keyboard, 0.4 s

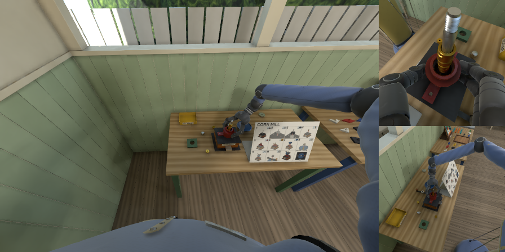R 294 723 604, -59 74 -31, -46 0 89, 67, tips 0 -44 176, 15 45 178, -15 46 178. Base. Camera 1615, 0 74 67, 100 1 0

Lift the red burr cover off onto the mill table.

> d1 r62 w1 x15
